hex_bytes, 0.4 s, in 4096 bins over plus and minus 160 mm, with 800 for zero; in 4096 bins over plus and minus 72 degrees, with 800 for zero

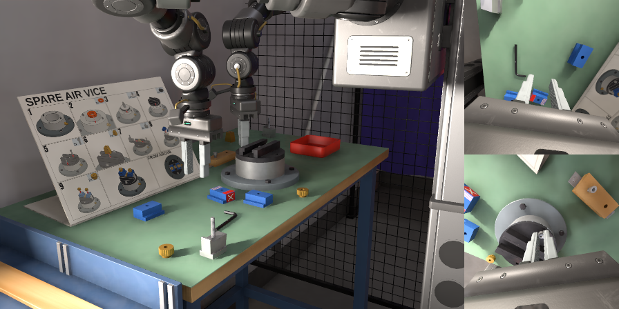R 26 333 1300, 0 100 0, -24 0 97, 10. L -82 319 1010, -1 100 0, -83 -1 56, 32. Base. Camera 427, 0 27 96, 100 2 0

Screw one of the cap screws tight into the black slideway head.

8017F6801806802D1DFED800800800800800800B46800800800
